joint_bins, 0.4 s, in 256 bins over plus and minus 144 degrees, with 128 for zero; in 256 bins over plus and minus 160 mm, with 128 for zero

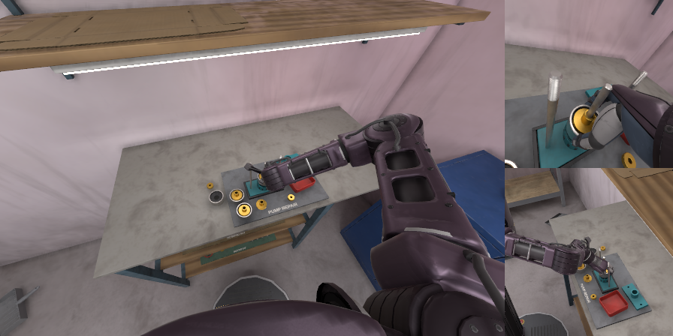R joints 89 34 -126 114 29 -72 149, 502 -106 984, 20 27 -94, 79 -61 0, 50, tips 12 7 105, 20 69 105, 5 70 105, -8 34 50, -17 33 45. Torso joints 808. Base. Head -7 52. Camera 127 -12 1522, 62 -7 -78, -12 -99 0

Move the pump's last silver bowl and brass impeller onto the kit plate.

132 130 130 132 132 126 125 111 129 128 128 128 128 128 128 128 128 128 129 127 128 129 128 128 128 128 128 128 128
